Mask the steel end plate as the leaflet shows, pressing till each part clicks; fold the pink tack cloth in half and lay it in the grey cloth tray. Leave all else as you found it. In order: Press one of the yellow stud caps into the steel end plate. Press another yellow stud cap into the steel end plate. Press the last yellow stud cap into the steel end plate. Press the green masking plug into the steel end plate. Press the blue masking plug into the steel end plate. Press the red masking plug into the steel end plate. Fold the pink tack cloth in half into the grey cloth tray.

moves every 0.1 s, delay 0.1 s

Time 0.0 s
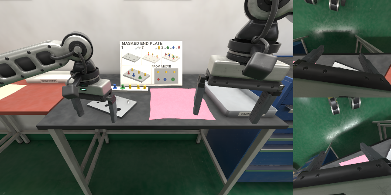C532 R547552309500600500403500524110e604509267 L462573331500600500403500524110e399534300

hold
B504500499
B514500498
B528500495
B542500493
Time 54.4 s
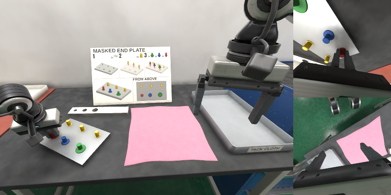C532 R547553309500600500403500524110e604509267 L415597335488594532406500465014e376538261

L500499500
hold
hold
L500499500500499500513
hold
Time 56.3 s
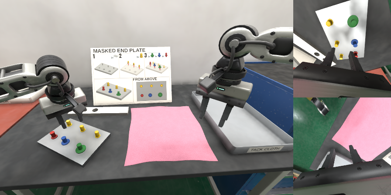C532 R550570324500600499425500566044e602515273 L437585337483597517427500431044e387541285

R505517519500517500500 L537500506497482496500
R505515519500517500500 L537500505497481495500
R504514519500517500500 L538501505498481495500
R504514519501517500500 L538501505498481495500
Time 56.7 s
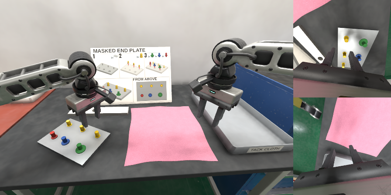C532 R552577332500600499444500583044e599518276 L454585340486599508449500414044e398542299

R505513520501517500500 L538500506498482495500
R505511520500518500500 L538500506498482495500
R505510519500517500500 L538500506499481495500
R505509519501517499500 L538501507499481495500e526500514
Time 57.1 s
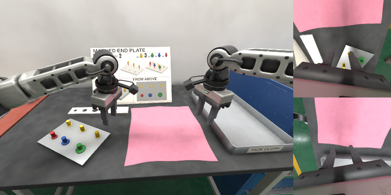C532 R554582341500600499468501595044e594522280 L470585342491600502475500403044e410544308

R505508519501517499500 L539501507500482494500e527500513
R504508517500516500500 L536503506500483495500e523500510
R503515512500511500500 L526512505500487496500e516506506
R501521507500506500500 L515520503500492498500
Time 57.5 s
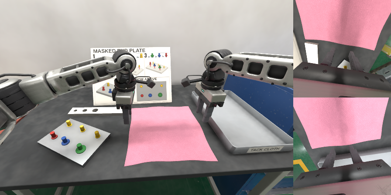C532 R556586348500600499491501600044e589525284 L486586345498600500501500400044e422544314

R500516503 L507516501
hold
L500500500501500499500
hold
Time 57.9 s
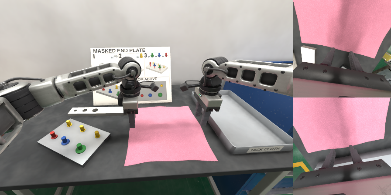C532 R557592350500600499494501600044e587528285 L489591346499600500506500400044e425547315

hold
R500510501501499500500 L500511501500499500500
R499521502501497500500 L500521501500498500500
R499524502500497500500 L500524501500498500500
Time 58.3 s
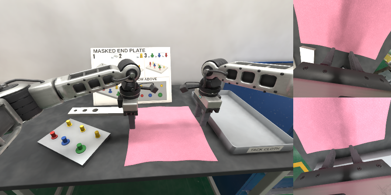C532 R556594350500600500493500600044e588529285 L488595346500600500507500400044e424548314

R500519501500498500500 L500519501500498500500
R500514499 L500514500
R500509499500500500493 L500509500500500500493
R500505500 L500505500
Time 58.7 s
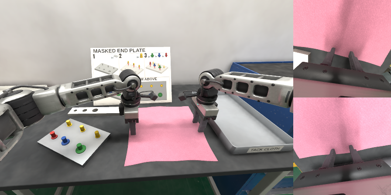C532 R556602350500600500491500600044e587533286 L489602346500600500509500400040e424551314

R500503500500500500490 L500502500500500500493
hold
R500503501500501500490 L500502500500501500490
R500503501500501500490 L500502500500501500490
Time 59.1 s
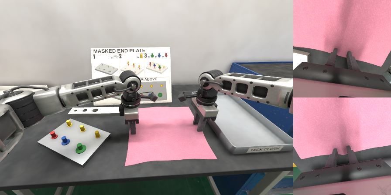C532 R556602350500600500491500600020e587534286 L489602346500600500509500400021e424552314

R500503501500501500493 L500502501500501500492
hold
R500503500500501500495 L500502501500501500492
hold
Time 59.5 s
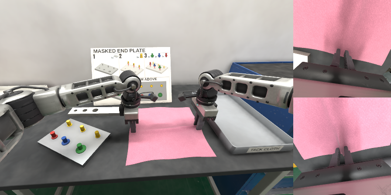C532 R556602350500600500492500600008e587534286 L489602346500600500508500400007e424552314

R501503500500501500495 L500502500500501500495
R501503501500501500500
R501503500500501500500 L499502500500501500500
hold
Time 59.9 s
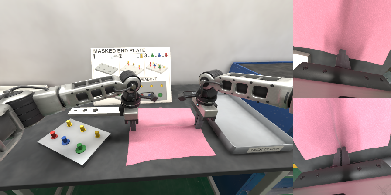C532 R556602350500600500493500600002e587534286 L489602346500600500506500400000e424552314

hold
hold
L500498500
L500494500499500501540
L502492501500499500540
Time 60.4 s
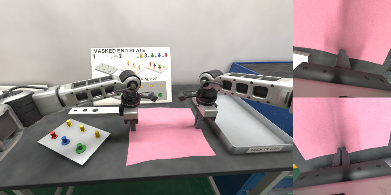C532 R556602350500600501494499600002e587534286 L489602346500600500506500400000e424552314

L504494501500498500534
L503499500500498500500
L501503500500498500500
L500506500
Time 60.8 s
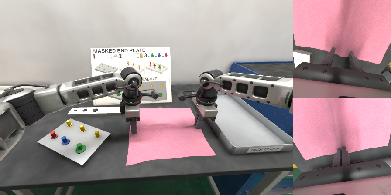C532 R556602350500600501494499600002e587534286 L490600346500600500508500400044e425551314

L500507500500499500500
L500507501500499500500
L500505501500499500500
L500503500
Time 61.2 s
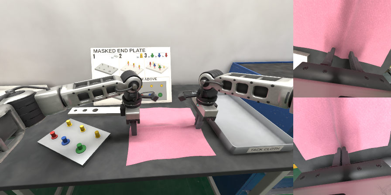C532 R556602350500600501494499600002e587534286 L490602346500600500510500400044e425552314

L500504501500500500490
L500504501500501500490
L500504501500501500490
hold
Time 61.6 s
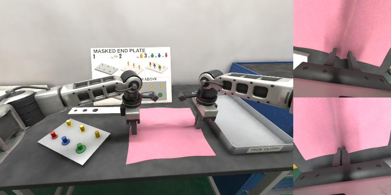C532 R556602350500600501494499600002e587534286 L490602346500600500509500400033e425552314

L500504500500501500490
L500504500500501500490
L500504500500501500495
hold
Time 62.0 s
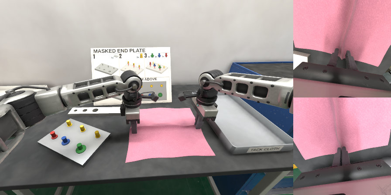C532 R556602350500600501494499600002e587534286 L490602346500600500508500400019e425552314

L500504501500501500492
hold
L499504501500501500496
hold
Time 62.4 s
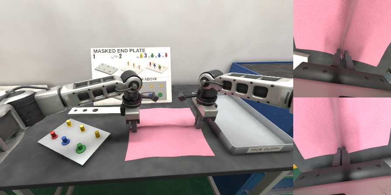C532 R556602350500600501494499600002e587534286 L490602346500600500507500400007e425552314

L499504500500501501495
hold
hold
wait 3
R501493500 L500493500
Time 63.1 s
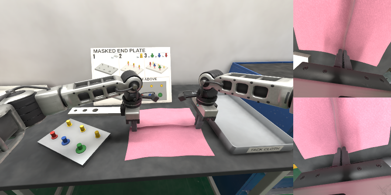C532 R556602350500600501494499600002e587534286 L490602346500600501506501400003e425552314

R501483500 L499482500
R500471500 L500471500
R500465500 L500465499
R500461500 L500462500501501501500
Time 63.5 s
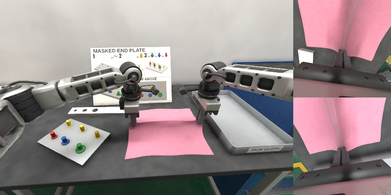C532 R556593350500600501494499600002e588530286 L490594346500600500506500400003e425549314

R500458500501500501500e499477496 L500458500502501501500e502474502
R499453500502500502500e501485497 L499454500503500502500e502466501
R499450499503500502500e500477494 L498450500505499503500e501458500
R499451499503500503500e499472492 L498450500507500504500e503452496
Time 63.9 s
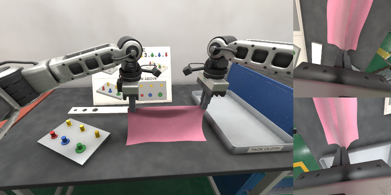C532 R556574350498600502494497600002e588522284 L489574346498600504506504400003e426537315

R498452500504500503500 L498452499508500505500e503450492
R499462500503500503500 L499461499507499504500e505460492
R500472500503500502500 L499472500505499503500e503471492
R500486500 L499486501
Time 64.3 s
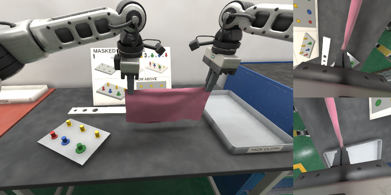C532 R555556350494600507494492600002e587512281 L489556346492599515506515401003e427518313

R500495500 L499495500501500501500
L500500500
hold
hold
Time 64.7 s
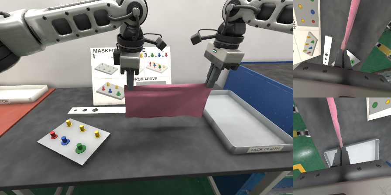C532 R555553350494599508494491599002e588511280 L489553346490598516506517402003e428514311

B501500496
B504500486
B509500472
B514499459
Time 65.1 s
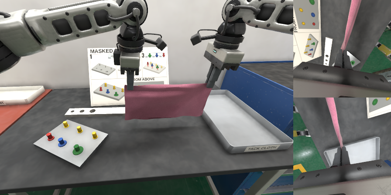C532 R556553350494599509494491599002e587511281 L489553346491598516506517402003e427514310

R502501500 L501501501 B518499449
B521499440
L501500500 B523499432
R501500500 L501500500 B524498426
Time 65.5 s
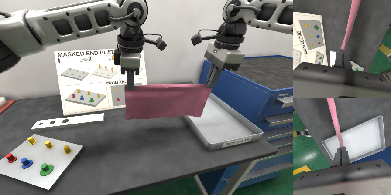C532 R556554350494599509494491599002e586511281 L489554346491598516506517402003e426515308

B525498424
B526498424
B525498426
B523499430
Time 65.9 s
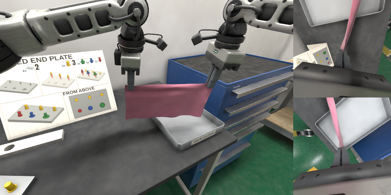C532 R556554350493599509494491599002e586511281 L489554346490598516506517402003e426514308

B521499437
B518499446
B515499456
B511500468
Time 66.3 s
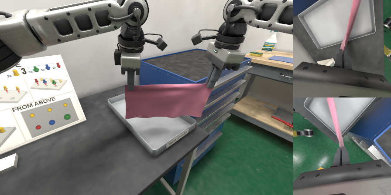C532 R556554350493599509494491599002e587511280 L489554346490598516506517402003e427514309

R499499500 B506500481
L498500500
R498499500
hold
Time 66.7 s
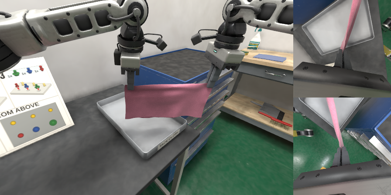C532 R556553350493599508494491599002e588511280 L489554346490598516506517402003e428514312

L499500500
hold
hold
L500500500
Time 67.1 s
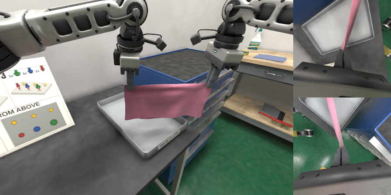C532 R555553350494599509494491599002e587511280 L489554346491598516506517402003e428515311

R499500500500502500500 L499500505501502501500
R498501501501505501500 L497500513502505501500
R495501501502510502500 L495500523504509502500
R492500501503514503500 L493500532506513503500
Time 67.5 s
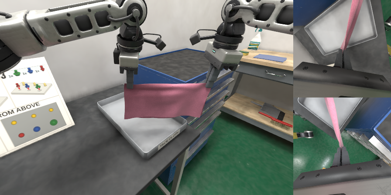C532 R555554350493599510499490600002e588511280 L488553350490598519501519402003e428515312

R489500501504516503500 L492500537508516503500
R487500500504516502500 L492500540508516502500
R485500501504517502500 L494500541509516502500
R484500502504518502500 L496500542509517502500
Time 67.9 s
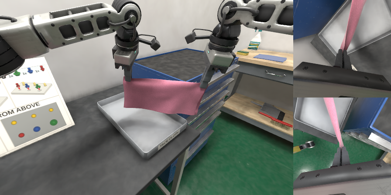C532 R550554350493598517523485596002e589510279 L485554366492595531478528407003e428516312

R483500502504517501500 L497500542509517501500
R482500502505517501500 L498500541509517500500
R481500503505517501500 L500499540509516499500
R480500503504517500500 L502499539509516499500
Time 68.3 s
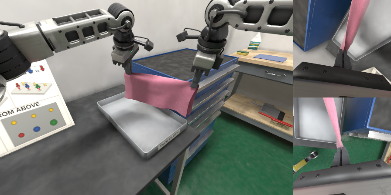C532 R542554351496597525547479586002e586507279 L484554383501590543456539419003e430519313

R479500504504517500500 L502500538509516498500
R478499505505517500500 L503500537509516497500
R480499505504515500500 L504499532508514497500
R484500505503512499500 L504500525506511498500
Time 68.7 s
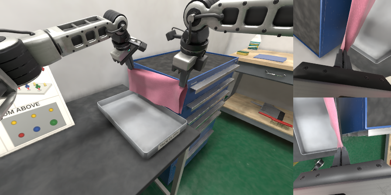C532 R533554353503595532567475570002e579505280 L485554399515584552440549437003e433523315

R490501503502507499500 L503500516504507499500
R496500501501503500500
hold
L500499500
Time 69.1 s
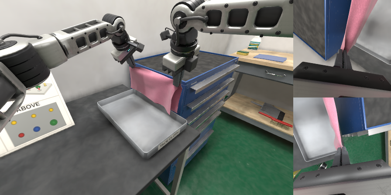C532 R529554354507594533573473563002e573504282 L486554405520582554436553444003e436525316

hold
hold
hold
hold
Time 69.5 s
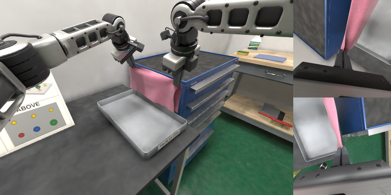C532 R529554354507594533573473563002e573504282 L486554405520582554436553444003e436525316

hold
hold
hold
hold
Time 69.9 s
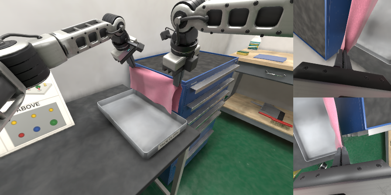C532 R529554354507594533573473563002e573504282 L486554405520582554436553444003e436525316

hold
hold
hold
hold
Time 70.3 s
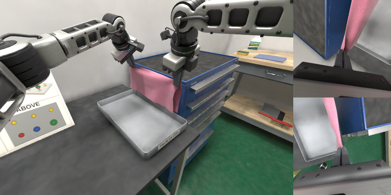C532 R529554354507594533573473563002e573504282 L486554405520582554436553444003e436525316

hold
hold
hold
hold
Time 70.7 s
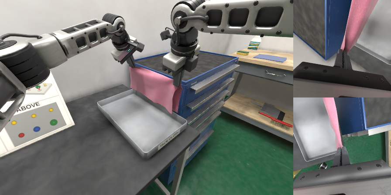C532 R529554354507594533573473563002e573504282 L486554405520582554436553444003e436525316

hold
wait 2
R499509499501500499500 L498509500
R497518497 L496518498
R494526496501500498500e499502501 L493526496
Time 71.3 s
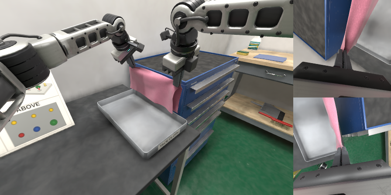C532 R529555354507594534573472563002e573504282 L485555405520582554436553444003e435525316

R491530494502500497500 L492530494
R488530490503500497500 L488531491
R486529487503500497500 L485529488499500500500
R483526484503500496500 L482525485499500501500
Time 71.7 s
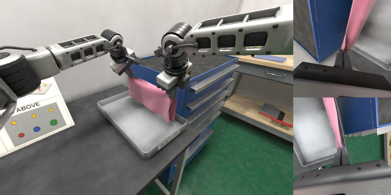C532 R525567351510593537571468562002e572506283 L482567402520582554436553444003e427531315

R479524482503500496500 L479524483
R478522482503500496500 L478524482
R479522481503500496500 L478524482
R479524481503500497500 L479524482499500501500e475506486
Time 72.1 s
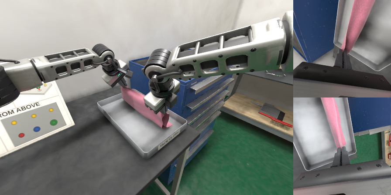C532 R517578344515590541569461560002e566506284 L473578395519582554435552444003e416535311

R480524482503500497500 L479524482e477506486
R482524484502500497500 L481524484e480507487
R483524485502500497500 L483524486e483507488
R485523487502500498500e483513504 L485522488
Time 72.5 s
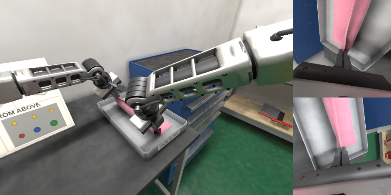C532 R509589337520587545567455559002e556508286 L465589387519583553435551443003e406539305

R487521489502500498500e488519507 L487521489
R490517491502500498500e493520507 L490518492499500501500
R493513494e497519506 L492513494
R496507496501500499500e499513504 L496508497
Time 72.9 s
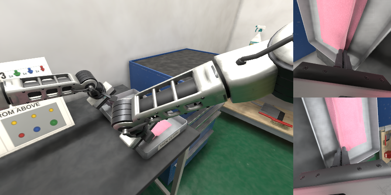C532 R503597332523585547566451557002e551515288 L459597382518583552435550443003e401541301

R499503499e500506502
Re500500500
L499500500
hold
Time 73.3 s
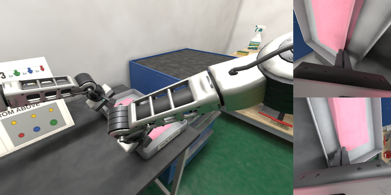C532 R502599331523585548565450557002e550518289 L458599382518583552435550443003e400541300

R500500500500500500513 L499500500500500500514
hold
hold
hold
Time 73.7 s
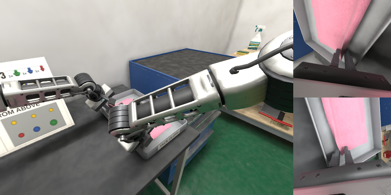C532 R502599331524584548565449556015e550518289 L458599382518583552435550443017e400541300

R498500498 L500499499
R496493494 L499492495
R495484490499500500505 L497483491501500500504
R495475490 L497475489
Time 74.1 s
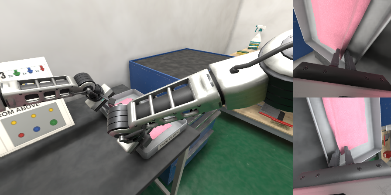C532 R501598330523584548565450557015e550517289 L458598381518583552435550443017e399541299

R495469491500500500513 L496470490500500500509
R496461492 L497461491
R496454492500500500540 L497453491500500500530
R497450494500501500540 L498450493
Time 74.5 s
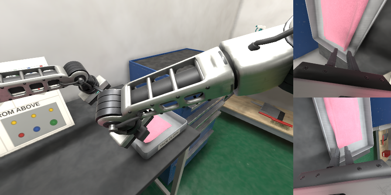C532 R499584326523585548565450557015e552510286 L456584376518583553435550443029e395537296

R498451495500500500540 L499451495499500500522
R499457498500500500524 L499457497
R499465499 L500466498e503486501
R499481499 L500481500
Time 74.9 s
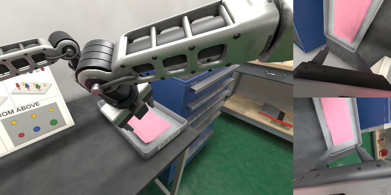C532 R498564324523585548566450557079e554500282 L455564374518583552435550443080e395532295

R500494500
hold
hold
L500500500
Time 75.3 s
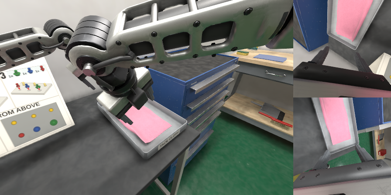C532 R498559324523585548566450557079e554499280 L455559374518583552435550443080e396529295

hold
R500500500
hold
hold
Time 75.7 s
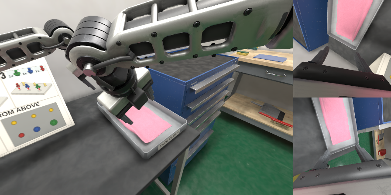C532 R498559324523585548566450556079e554499280 L455559374518583552435550443080e396529295

hold
hold
